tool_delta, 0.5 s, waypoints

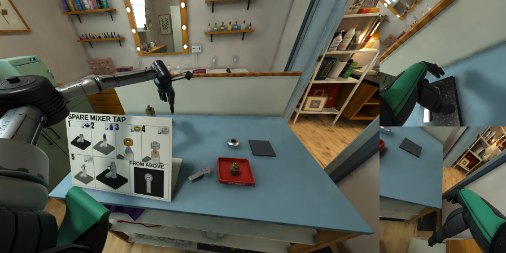R 417 368 48, 0 100 -1, 46 1 89, 96, tips 15 -12 123, 21 106 124, 4 106 125, -13 107 122, -28 104 102. L -109 314 582, 0 100 1, 16 1 -99, 78, tips 15 0 125, 23 -93 126, 6 -93 126, -10 -40 66, -21 -39 59. Base. Head 27 32. Camera 490, -3 61 79, 100 5 0

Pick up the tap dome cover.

R500500501500500500500t500500500 L607563504500500482501t500500500i500500500m500500500r500500499l500501501 B500500500
